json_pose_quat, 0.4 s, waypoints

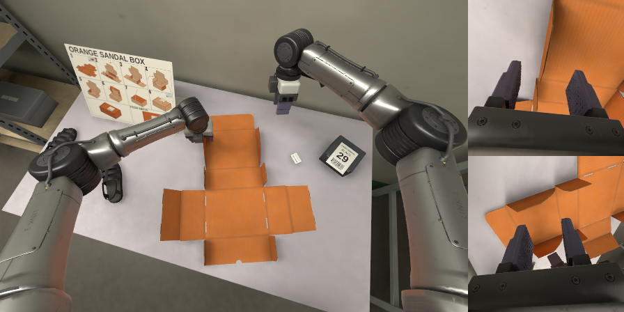R 593 -150 273, -31 -1 -95, -95 -3 31, 40. L 557 121 130, 9 1 -100, 6 -100 0, 60. Base. Head 0 69. Camera 216 0 803, 36 0 -93, 0 -100 0
{"right": {"position": [0.593, -0.150, 0.273], "rotation": [0.111, 0.709, -0.688, -0.108], "gripper": 0.040}, "left": {"position": [0.557, 0.121, 0.130], "rotation": [0.003, -0.999, -0.028, -0.044], "gripper": 0.060}, "base": [0.000, 0.000, 0.000], "head": [0.000, 1.200]}

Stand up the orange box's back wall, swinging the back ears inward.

{"left": {"position": [0.563, 0.121, 0.123], "rotation": [0.000, -1.000, -0.028, 0.000]}, "head": [-0.002, 1.199]}
